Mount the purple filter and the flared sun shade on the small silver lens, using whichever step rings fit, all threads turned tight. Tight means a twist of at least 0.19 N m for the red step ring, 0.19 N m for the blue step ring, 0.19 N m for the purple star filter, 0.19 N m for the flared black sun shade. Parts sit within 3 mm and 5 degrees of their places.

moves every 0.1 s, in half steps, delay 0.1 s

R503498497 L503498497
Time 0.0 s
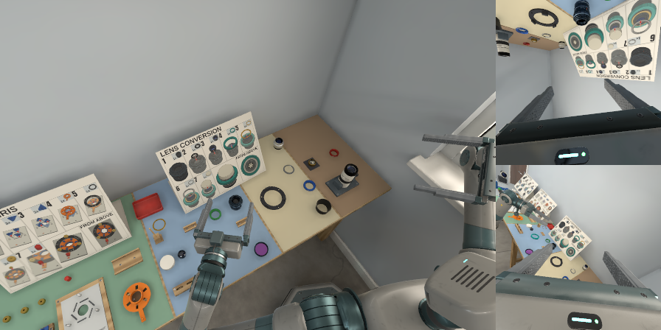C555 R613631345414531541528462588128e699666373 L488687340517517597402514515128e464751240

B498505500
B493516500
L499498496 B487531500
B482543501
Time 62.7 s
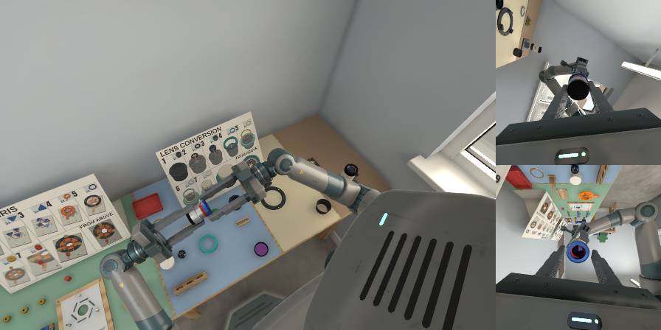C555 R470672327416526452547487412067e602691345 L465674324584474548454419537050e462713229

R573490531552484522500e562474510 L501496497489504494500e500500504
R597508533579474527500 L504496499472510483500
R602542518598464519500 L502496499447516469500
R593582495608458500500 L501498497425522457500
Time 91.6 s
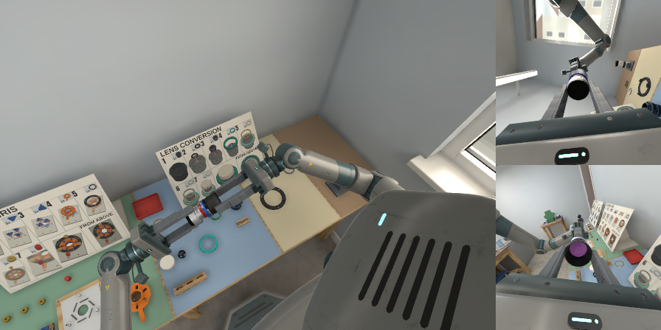C555 R476670330417526451470554579062e612681353 L464673324584474549530595499050e432703210

R499500498382540431500 L509498496618466569500
R499500496382538431500 L507498497618466569500e566526543
R499498496380538431500 L507498497620466571500e565524545
R499496496378538430500 L508498499623464572500e566522547
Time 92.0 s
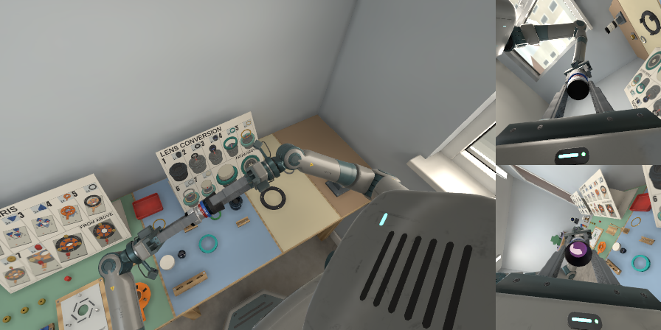C555 R476670330416526452515596525062e613680354 L465673324583474549486576564050e443708215

R501496497375538429500 L508498499625464571500e561518547
R502494499375538429500 L508498499625464571500e560516547
R503494501376540431500 L506498500625464571500e555512547
R504494500376540431500 L504498499625462571500
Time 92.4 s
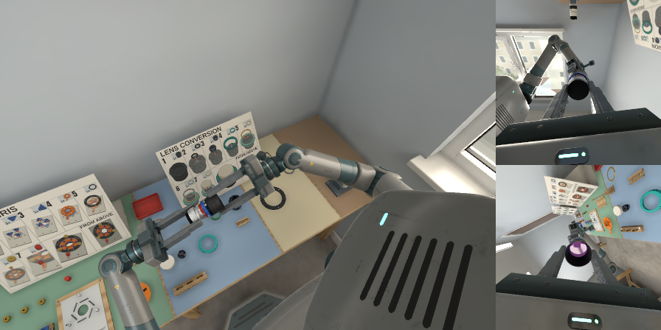C555 R477670330417527452551572453062e613678355 L465673324584474548451504587050e454711222

R506494500376540431500 L504498499625462571500
R506494500391534438500 L501498497609466562500
R506496500428522460500 L501498497570478541500
L499498496534488521500
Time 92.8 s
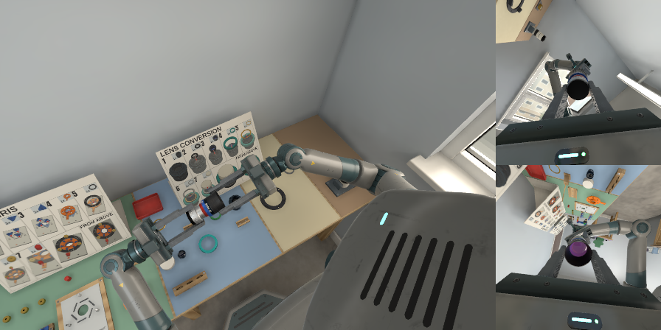C555 R477670331416526453549501413062e615676357 L466673324584474548449430550050e462713229

hold
hold
hold
R501498497 L497498497
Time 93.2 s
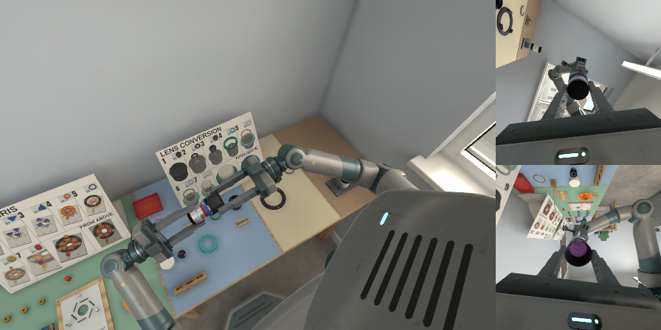C555 R477670331416525453544483412062e616675357 L466673324584474548454419537050e464713230

R499498496502498499524
hold
hold
R500500496
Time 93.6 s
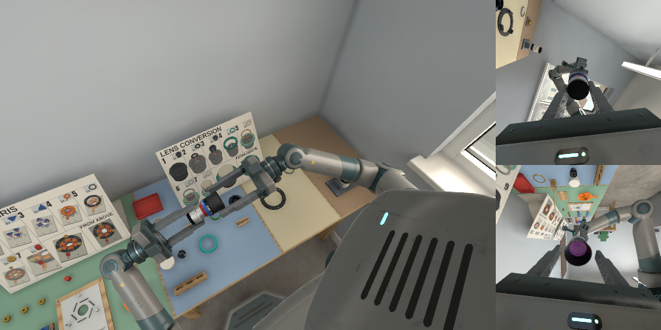C555 R477670331416526452545483412086e615675357 L465673324584475548454419537050e463713230

R500500496506498504500 L501498497494502496500
R500500496537488522500 L501498497463512478500e490500497
R500498496575476541500 L501498497427524456500
R499498498603468558500 L499496498401530440500
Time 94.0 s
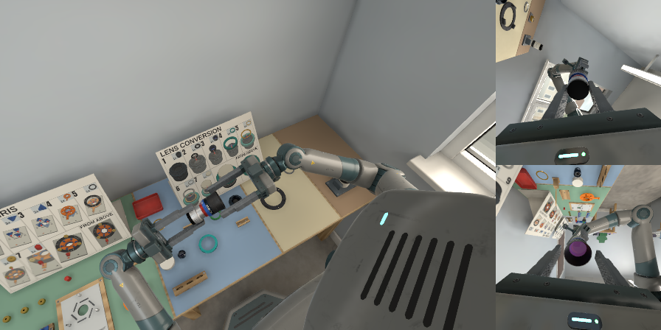C555 R477670331416525452549496413086e615676357 L466674324584475548451427547050e463713229

R499498498614466565500 L499496496391534436500
R499498498615464566500 L499498496388534435500e457492468
R500498496615464568500 L501498497388534435500
R501498497615464568500 L501498497388534435500
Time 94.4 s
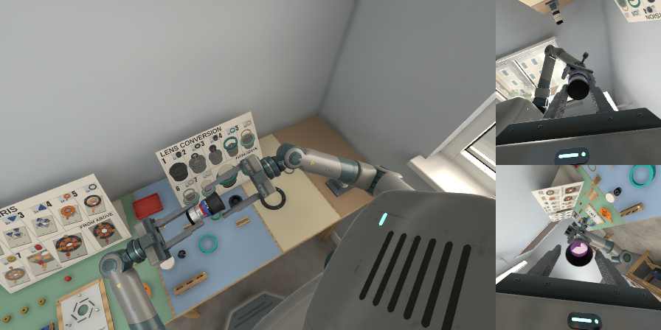C555 R477670331416526452552565445086e614677356 L465673324584475548449491585050e456712224

R501498497615464568500 L501498497388534435500
R501498497617464568500 L501498497387534433500
R501498497617464568500 L501498497385534434500e444482468
R501498497617464568500 L501498497385534434500
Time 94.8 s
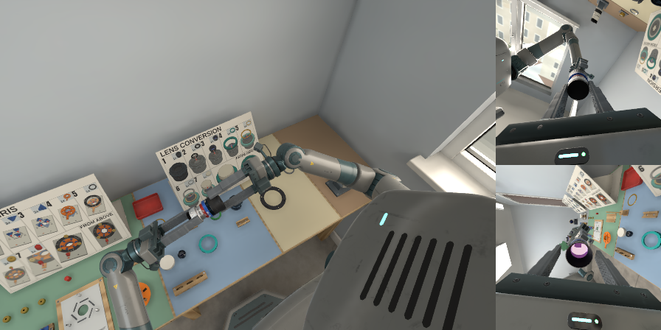C555 R477670331416526452523597512086e613680354 L466673324584474548477563574050e447710218

R501498497615464568500 L501496497388534435500
R501498497615464568500 L501498497388534435500
R501500497615464566500 L499498498388534435500
R501498497615466566500 L499498498386536435500e435466478
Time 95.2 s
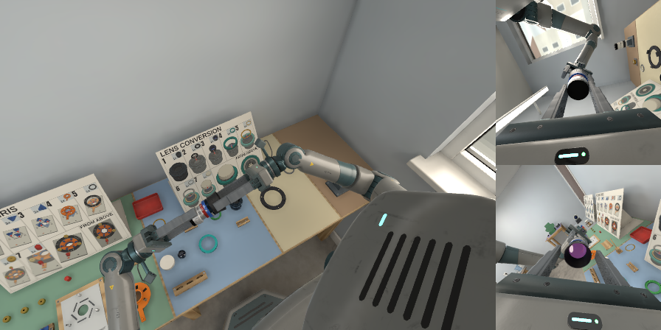C555 R477670331416526452479567571086e612681353 L466673324584474548519596519050e437706212

R501498497615464568500 L499498498386536435500
R501498497617464568500 L501498497388536435500
R501498497617464568500 L501498497388534435500
R501498497617464568500 L501498497386534435500
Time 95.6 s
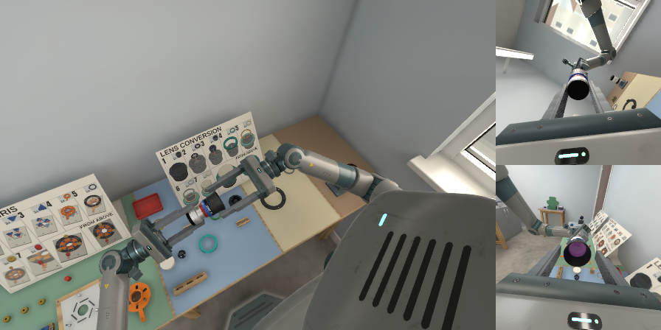C555 R477670331416526452449495586086e612683351 L465673324584474548550572451050e426699209

R501498497615464566500 L501498497386534435500e434452490
R502500499615464566500 L501498497386534435500
R502500499615464566500 L501498497388534435500
R502498499617464568500 L501498497388536435500
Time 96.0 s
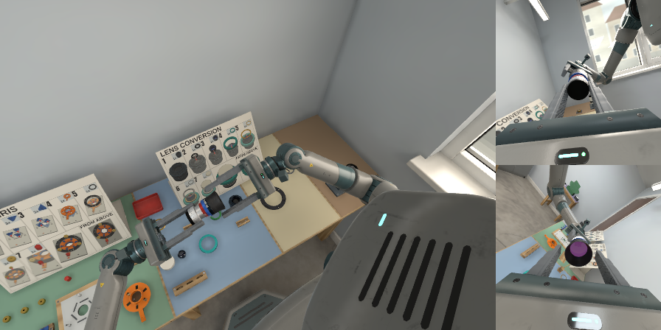C555 R477670331416526452451426546086e611684350 L465673324584474548551503414050e414691206

R501498497617464568500 L501498497388536435500e443450508
R501498497617464568500 L501498497388536435500
R503498497609466564500 L501498497394534439500
R504498499578476544500 L501498497425524457500
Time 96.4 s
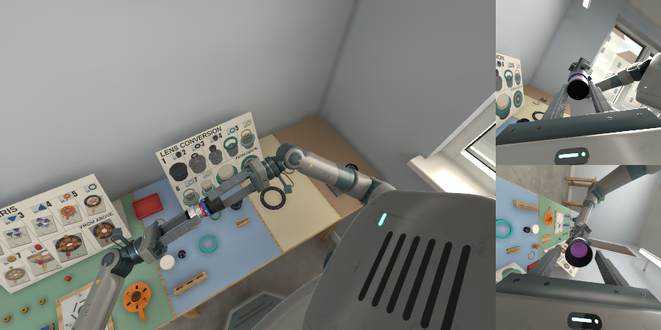C555 R476670331416526452484404477086e610685349 L465673324584474548520433428050e404682207

R504498499542488524500 L501498497459512478500
L504498499486504493500
R501498497503498501465
R501498497500500500500 L504496499
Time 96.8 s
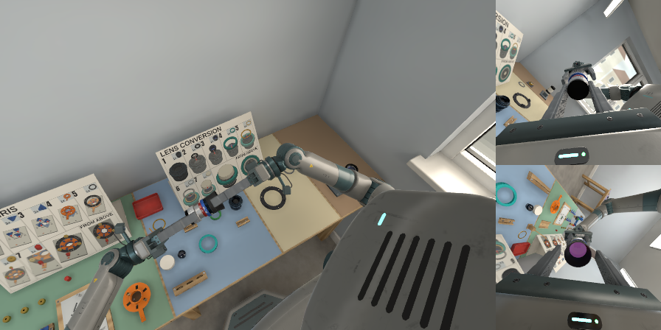C555 R477670331416526452501412452086e610686349 L465674324584475548505415447050e399677208

hold
hold
R504500499497502497500 L502498499506498504500
R504500499474508484500 L502498499537488522500
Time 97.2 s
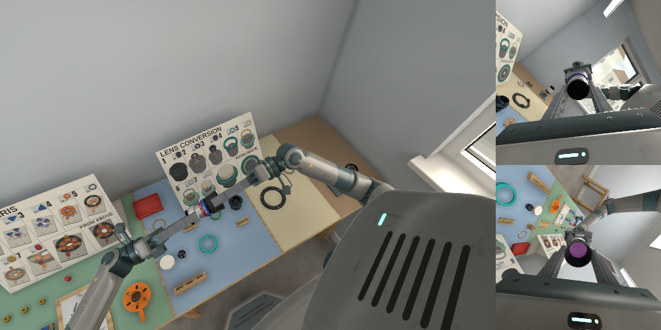C555 R477670331416526452500412452062e610686349 L465673324584474548504415447050e399677208

R504500499450516470500 L502496499573476542500e536538494
R501500497433520460500 L502496499600468557500
R502500499426522454500 L503496497611466564500
R502500499423524453500 L503496497614464565500
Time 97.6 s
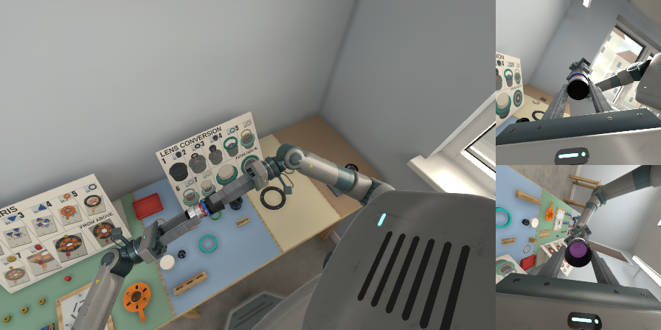C555 R477670330416525452483403480062e610686348 L465674324584475548530448420050e404682207

R502502499423524453500 L504496499614464565500e567556501
R504502499423524453500 L504496499614466565500
R504500499425524452500 L504496499614466565500
R502500499423524453500 L503496497614466565500
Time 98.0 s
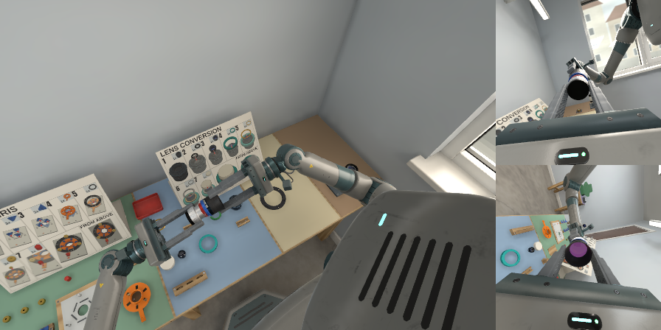C555 R477670330416524452459413528062e611685349 L465674324584475548554522419050e414691206

R502500499423522453500 L503496497614466565500e574552518
R502500499423522453500 L503496497614466565500
R500498500423524453500 L503496497614468565500
R500498500423524453500 L503496497614468565500
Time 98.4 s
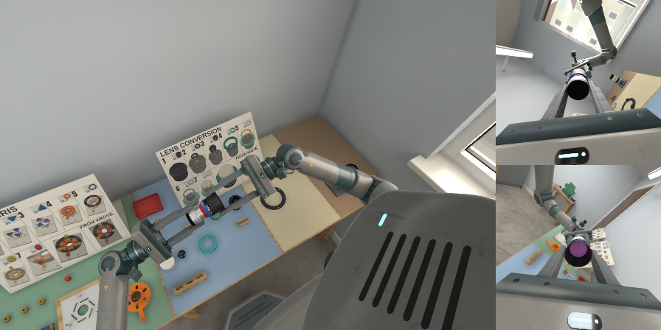C555 R477670330416526451446449566062e611684350 L465674324584475549544583466050e426699208

R500498500422526456500 L503496497614468565500
R501498502422526456500 L504498499616468564500e572536536
R501496502422526456500 L504498499616468564500
R501496502424526455500 L504498499616466564500
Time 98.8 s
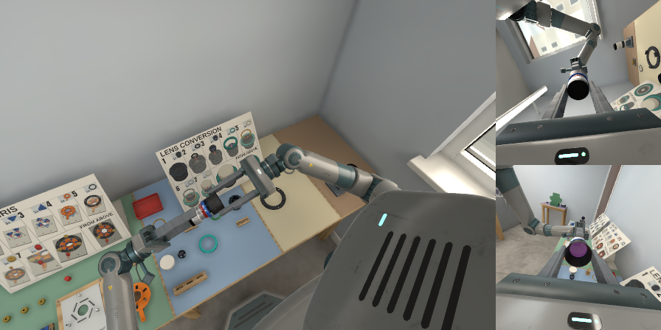C555 R477670330417526451449500586062e611683351 L465673324584475548508594534050e437705212

R501496502424526455500 L503498497614466565500
R500496500425526457500 L503498497614466565500
R500496500422526456500 L503498497612466565500e557518542
R499496498422526456500 L503498497612466565500
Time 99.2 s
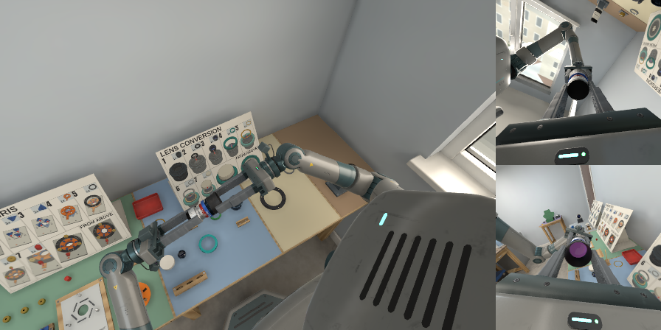C555 R477670330416526452469550581062e612682352 L465673324584474549467547582050e448710218

R501496497422524456500 L503498497613466567500
R501496497422524456500 L501498497615466566500
R501496497422524456500 L502498499615466566500
R500496496422522456500 L502498499613466567500e542504546
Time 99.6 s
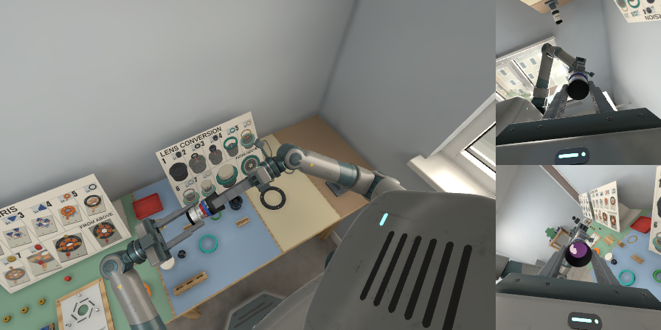C555 R477670331416526453498585552062e612681353 L465673324583474549445473579050e457712224

R500496496425522459500 L501498497607468563500
R500496496446514472500 L499500498576478545500
L499500498542488524500
L499498498
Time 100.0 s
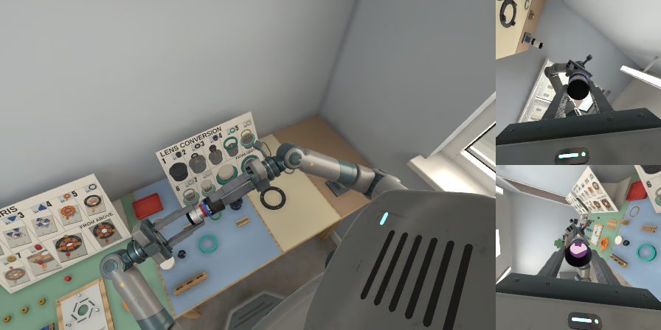C555 R477670331416526452520596517063e613680354 L466673324584474548452423542051e464713230

hold
R501498497495502498500
hold
hold
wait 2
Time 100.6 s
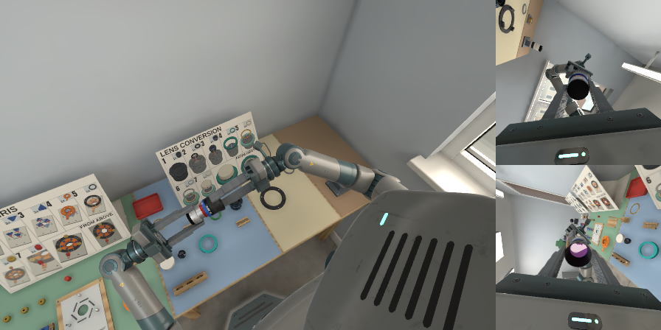C555 R477670331416526452521597515063e613680354 L465673324584475548454421539050e464713230

hold
L499496496505498502522
hold
L499498498505498502500
L501498497
R515492505 L493502492
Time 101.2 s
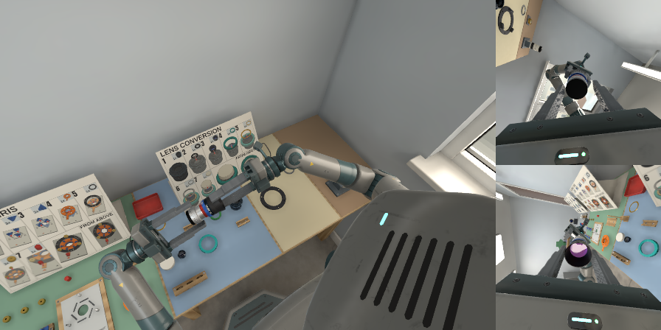C555 R477670331416526452523597513063e613680354 L465673324584474548454420538072e464713230

R539486521500500500500 L476506484
R567488549504500494500 L458510471
R586500582510500483500 L443512465
R596516612520500468500 L440510462e443490465
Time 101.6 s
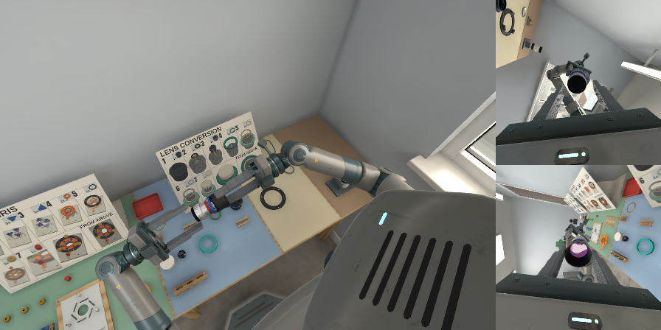C555 R482669334417527452524596513063e618677354 L462674322584474548454419537072e462713229

R595528630526500457500 L446506466e440490463
R594534639530500450500 L460502475e454490471
R595538643532500444500 L477500485e475494486
R599538646534502444500
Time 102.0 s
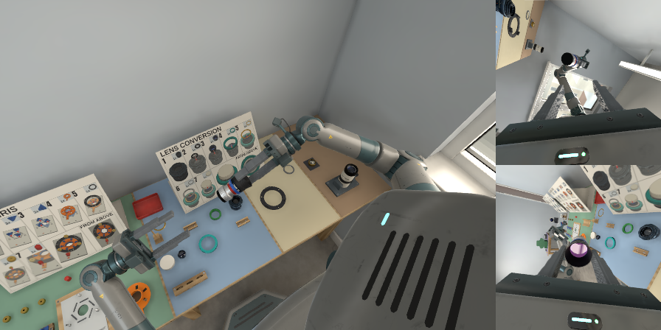C555 R498673354426551457544586526063e627662362 L453676317584474548454419537072e453711223

R603538646535502441500
R603536646535500441500
R603532646533500442500
R601532645532502444500
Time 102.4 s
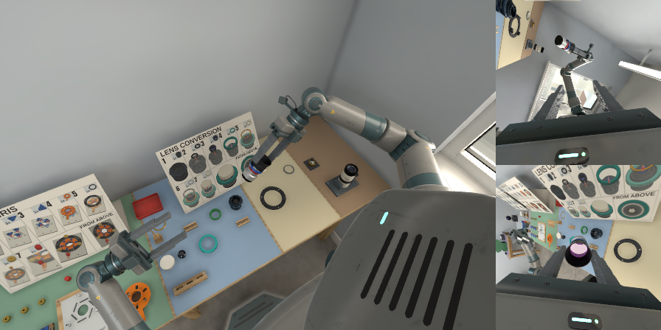C555 R515680379448580470569560540063e627648370 L452676316584474548454419537072e452711223

R601532645530506450500
R598534644525510454500
R597536642519518460500
R596540640515526466500
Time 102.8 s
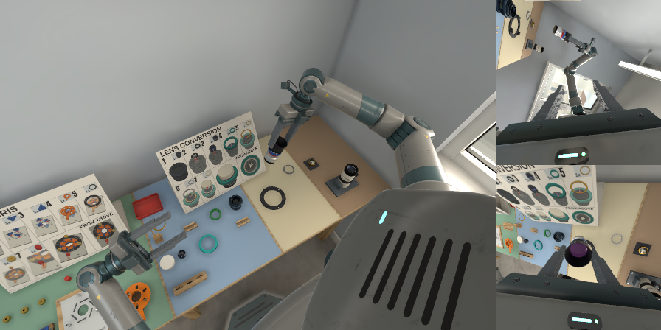C555 R532686404474595485584530545063e623640375 L451676316584474548454419537072e452711223

R594546639510534472500
R590550634510540477500
R585554628509542479500
R578564615510538481500
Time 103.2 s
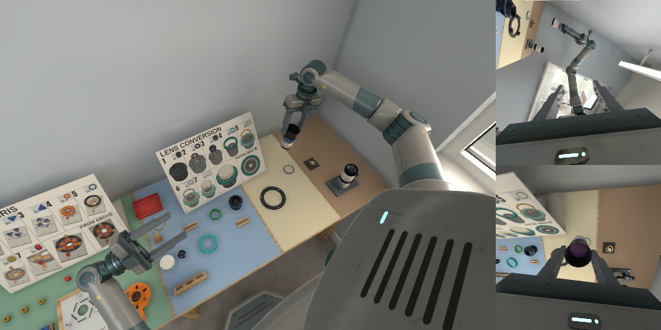C555 R548694428489599493594512531063e619637377 L452676316584474548454419537072e452711223

R568576602509534484500
R552588576507526486500
R533598551505518491500
R517604526
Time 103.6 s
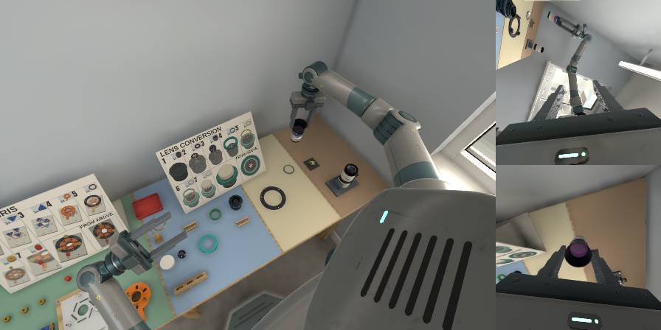C555 R560707446498600498599502511063e613639379 L452676316584474548454419537072e452711223

R508606510
R503592501504502499500
R499568498
R499542496
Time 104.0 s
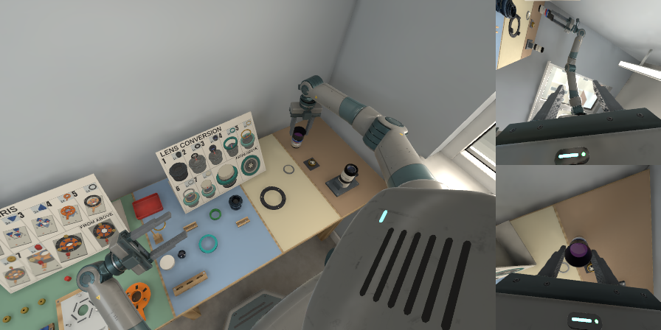C555 R562725450499600499600501507063e607645378 L452676316584474548454419537072e452711223

hold
hold
hold
hold
